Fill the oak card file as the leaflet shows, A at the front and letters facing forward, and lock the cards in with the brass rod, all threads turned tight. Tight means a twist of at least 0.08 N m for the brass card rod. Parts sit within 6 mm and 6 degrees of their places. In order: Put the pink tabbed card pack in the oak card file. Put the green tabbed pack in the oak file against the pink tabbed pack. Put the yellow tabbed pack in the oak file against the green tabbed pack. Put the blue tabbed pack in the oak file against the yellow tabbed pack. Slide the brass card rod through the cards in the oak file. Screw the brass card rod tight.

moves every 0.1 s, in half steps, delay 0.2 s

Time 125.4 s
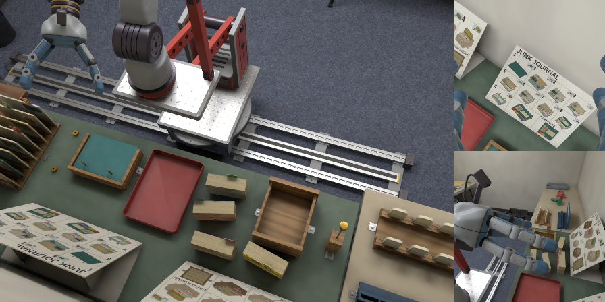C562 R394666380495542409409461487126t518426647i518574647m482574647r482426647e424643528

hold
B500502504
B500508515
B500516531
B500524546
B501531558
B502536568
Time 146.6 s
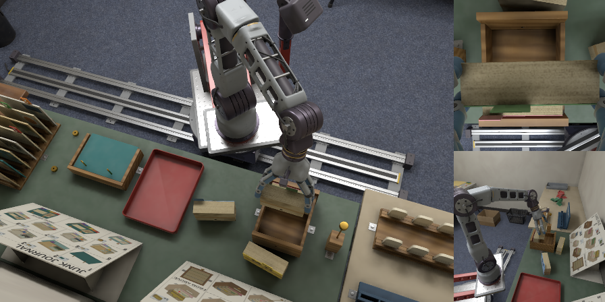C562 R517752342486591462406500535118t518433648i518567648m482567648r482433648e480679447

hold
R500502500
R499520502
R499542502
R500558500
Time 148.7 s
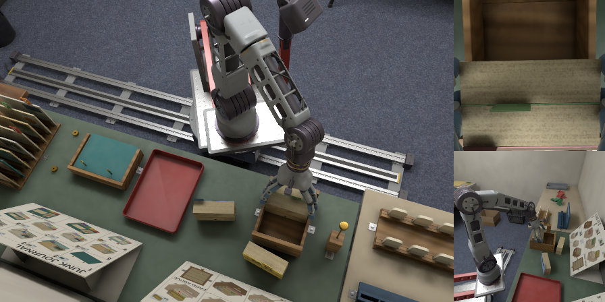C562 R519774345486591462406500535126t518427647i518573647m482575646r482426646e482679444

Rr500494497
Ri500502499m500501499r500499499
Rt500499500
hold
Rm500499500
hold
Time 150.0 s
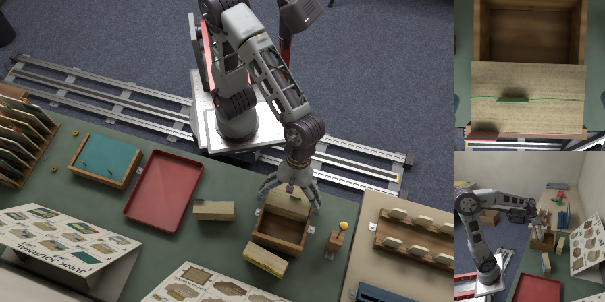C562 R518763344488593465402495520126t518419643i518581643m482580643r482419643e481679445

R484498467527418514500
R484500467526416511500
R484500467523416508500
R484500465522414505500
R484500465521414502500
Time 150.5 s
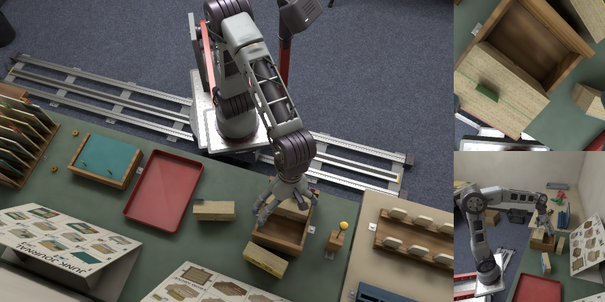C562 R514759336495598482414487450126t518419643i518581643m482580643r482419643e485680434

R484500467520414500500
R484500467517416496500
R485500468516414494500
R485500468515414491500
R484500467514414487500
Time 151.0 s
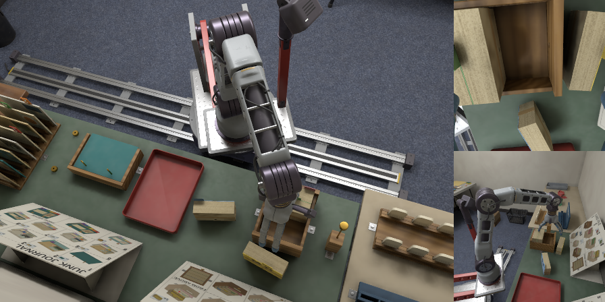C562 R510759328504600499473500404126t518419643i518581643m482580643r482419643e486684418

R484502467513416484500
R484502467510416481500
R484502467509416478500
R483506464508418475500
R478524454507426475500
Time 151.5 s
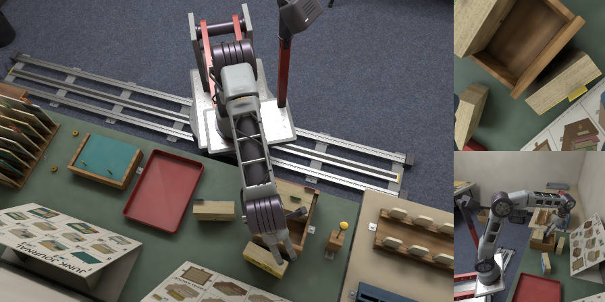C562 R506759320512598517547509412126t518419643i518581643m482580643r482419643e486690401

R474542448506436476500
R477552453504458484500
R483546464501480494500
R491526481
R498510495500500500500
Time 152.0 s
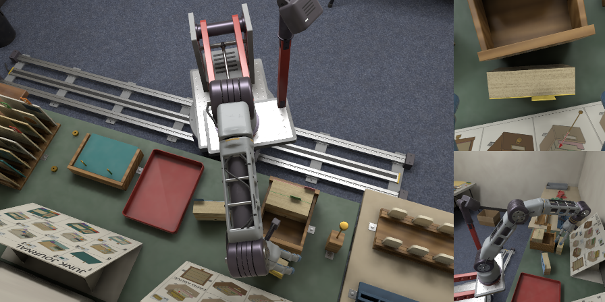C562 R501767309517594530586500449126t518419643i518581643m482580643r482419643e484701384

R500500500
R500500500
R500502500
R502518501
R502538501
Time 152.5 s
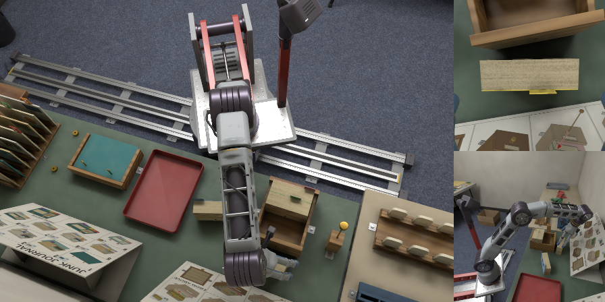C562 R500769308517594530587500450126t518419643i518581643m482580643r482419643e484702383

R500546500500502500500
R500544500t500503501i500499501r500502501
R500540500t500506503i500495503m500497502r500505503
R500534500
R500520500i500494503m500497502r500505503
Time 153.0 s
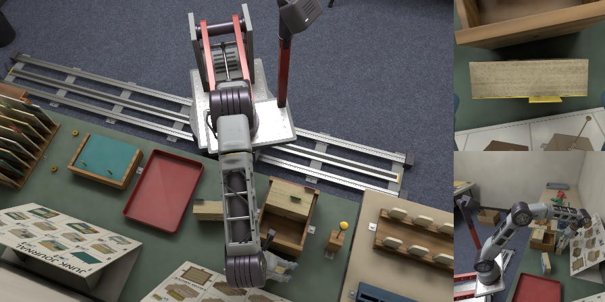C562 R500779308517594530586500449126t518421644i518580643m482580643r482420643e484703382

Rt500502501m500496503r500504502
R500500500m500496502r500503501
Rt500499499i500497501m500497501r500504501
Rt500505501i500489503m500490503r500512503
Rt500502500i500497500m500497500r500502500
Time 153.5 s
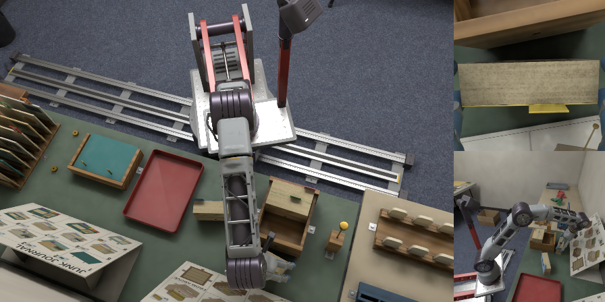C562 R500782308517594530586500449126t518426647i518574647m482575646r482427647e484703382

Rt500504500m500496500r500498499
Rt500504500i500503499m500502499
Rt500504500
Rt500503502i500494502m500494502r500506502
R500500500t500508503i500484504m500483504r500516504
Rt500514504i500475505m500475505r500524505
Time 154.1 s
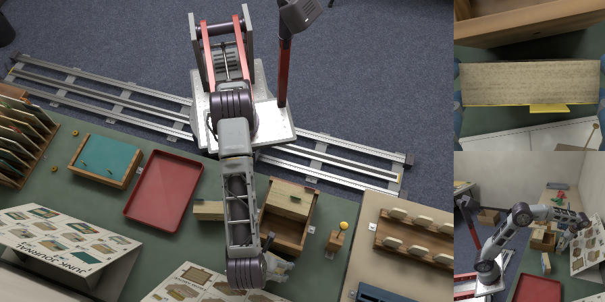C562 R500782308517594530586500449124t518432646i518572647m482572646r482428647e484703382

Rt500515503
Ri500479504
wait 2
R500470500
R499436502
R499402502
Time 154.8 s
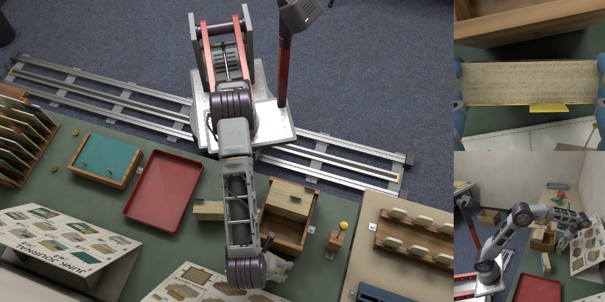C562 R500782308517594530586500449118t518433648i518568648m482568648r482433648e484703382

R501388503500504500500
R505388509500524500500
R507406518500548500500
R509444525500570500500
R512476529500584500500
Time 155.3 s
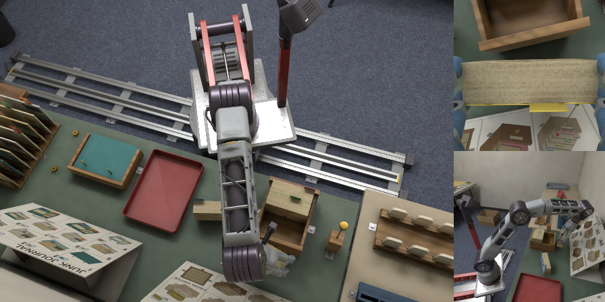C562 R501757309520594527580500440118t518433648i518568648m482568648r482433648e483698388

R513496531501590498500
R515498532499590497500
R515498532498590499500
R515496532500590500500
R515496532500590500500
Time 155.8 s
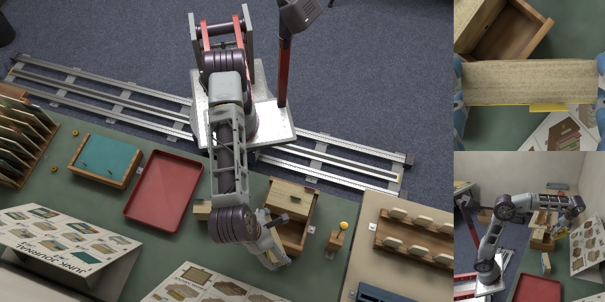C562 R504753316534594505517499401118t518433648i518568648m482568648r482433648e481687410

R515496530501588498500
R517496531501588498500
R517498531500590500500
R516498533500590500500
R517498531500590500500
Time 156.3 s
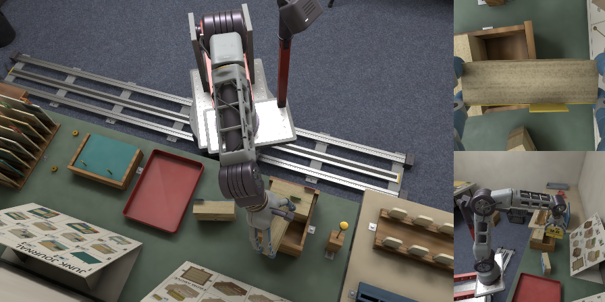C562 R508752323527594480441500419118t518433648i518568648m482568648r482433648e482681431

R518496529500590500500
R520496530501588498500
R518498529501588498500
R517500527500586500500
R515498522500574500500
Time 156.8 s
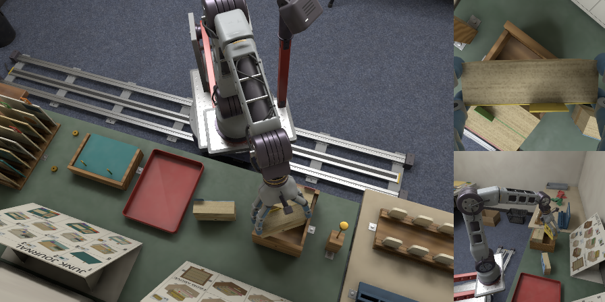C562 R512752331505594466401499485118t518433648i518568648m482568648r482433648e482680442

R512496518500556500500
R506498511501534498500
hold
R500500500500502500500
hold
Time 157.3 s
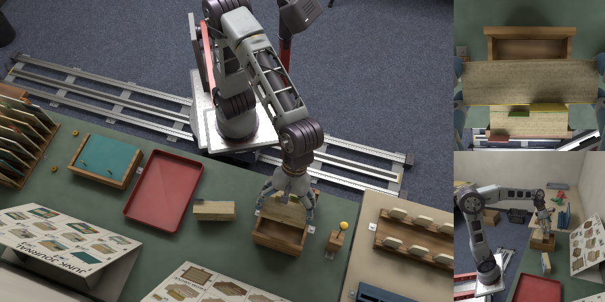C562 R515752335488594468406500535118t518433648i518568648m482568648r482433648e483680440

hold
R502528501498500499500
R502560501
R500580500
R499578502
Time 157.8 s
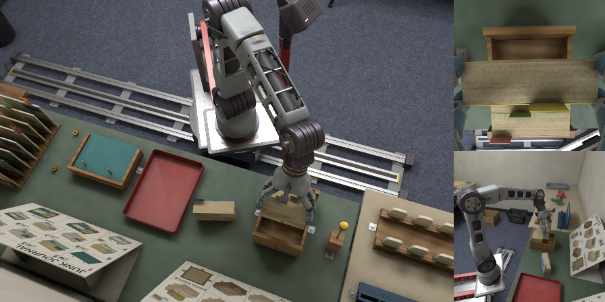C562 R515756335488594467406500535118t518433648i518568648m482568648r482433648e483680440

R502568505
R504552510t500510502i500484503m500484503r500516503
R503528508t500503501i500495502m500495502r500505502
R502512505t500499500i500501500m500500501r500500501
hold
